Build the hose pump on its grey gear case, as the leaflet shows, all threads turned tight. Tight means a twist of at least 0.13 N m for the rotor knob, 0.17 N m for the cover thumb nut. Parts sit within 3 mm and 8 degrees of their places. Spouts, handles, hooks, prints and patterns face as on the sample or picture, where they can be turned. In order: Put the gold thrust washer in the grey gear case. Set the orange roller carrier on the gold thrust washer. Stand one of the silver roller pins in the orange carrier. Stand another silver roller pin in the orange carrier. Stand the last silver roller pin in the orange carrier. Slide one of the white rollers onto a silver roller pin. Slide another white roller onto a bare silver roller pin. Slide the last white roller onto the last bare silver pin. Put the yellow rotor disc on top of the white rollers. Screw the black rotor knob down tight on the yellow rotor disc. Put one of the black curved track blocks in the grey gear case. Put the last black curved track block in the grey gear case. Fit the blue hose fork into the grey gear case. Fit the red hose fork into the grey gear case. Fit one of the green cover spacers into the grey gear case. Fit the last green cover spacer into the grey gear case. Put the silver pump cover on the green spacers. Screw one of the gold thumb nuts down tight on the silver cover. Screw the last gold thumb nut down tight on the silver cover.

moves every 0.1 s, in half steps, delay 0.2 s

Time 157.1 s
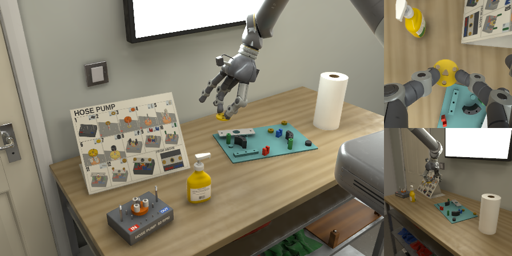C528 R522623512464591482455500589023t500475676i530594676m500521678r470595676e567500449

R428498418500504500500t500511496m500483494
R428498418500504500500t500512496m500481493e483494445
R428500416500504500500t500514495m500479491e480498443
R428502416500504500500e483500446
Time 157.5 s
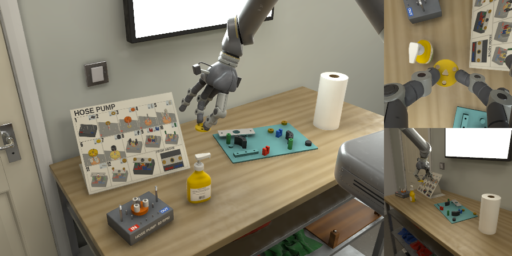C528 R505623494463592483458500591023t500475676i530594676m500521678r470595676e564497437

R428500418500504500500t500512496m500481493e484502450
R428500418498504501500t500514495m500479492e484506450
R430506417501504502500
R430516417501504502500t500511496m500482493
